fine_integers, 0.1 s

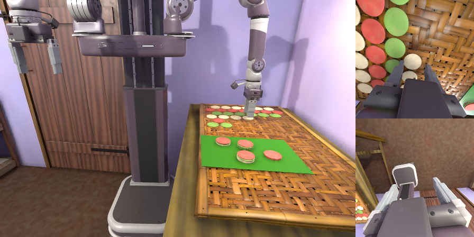R 346 -223 302, 0 0 -100, 0 -100 0, 94. L 52 528 71, 0 1 -100, 100 -7 0, 55. Base. Camera 924 198 377, -93 -1 -37, -2 100 1
34643,-22324,30215,31403,-1,-18,9400,5218,52790,7063,-22984,-21372,-64,5536,0,0,0

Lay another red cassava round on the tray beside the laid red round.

34638,-22348,30209,31418,0,-18,9400,8637,50423,8334,-23007,-21371,-40,5536,-9,12,-3
